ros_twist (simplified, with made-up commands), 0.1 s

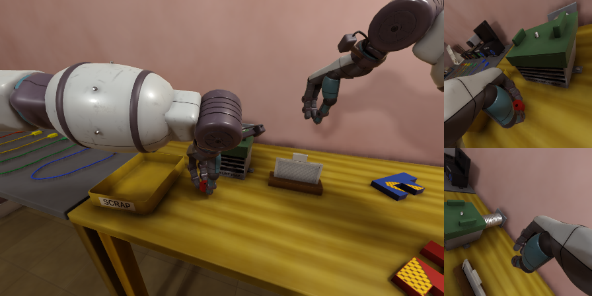R 799 -215 208, 10 3 -99, 96 27 10, 14, tips 22 41 153, 30 75 154, 6 76 154. L 671 95 34, -1 0 -100, -79 -61 1, 22, tips 21 -35 153, 30 -79 155, 6 -76 154. Base. Head 5 27. Camera 271 9 353, 89 8 -45, 9 -100 0

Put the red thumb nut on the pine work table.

right_twist: {linear: {x: 0.000, y: 0.000, z: 0.000}, angular: {x: 0.00, y: 0.00, z: 0.00}}
right_gripper: {position: 0.014}
right_thumb: {thumb_x: 0.000, thumb_y: 0.000, thumb_z: 0.000}
right_index: {index_x: 0.000, index_y: 0.000, index_z: 0.000}
right_middle: {middle_x: 0.000, middle_y: 0.000, middle_z: 0.000}
left_twist: {linear: {x: -0.002, y: -0.002, z: -0.038}, angular: {x: 0.00, y: 0.00, z: 0.00}}
left_gripper: {position: 0.007}
left_thumb: {thumb_x: 0.000, thumb_y: -0.011, thumb_z: -0.003}
left_index: {index_x: 0.000, index_y: 0.000, index_z: 0.000}
left_middle: {middle_x: 0.000, middle_y: 0.000, middle_z: 0.000}
cmd_vel: {linear: {x: 0.000, y: 0.000}, angular: {z: 0.00}}
head: {pan: 0.00, tilt: 0.00}
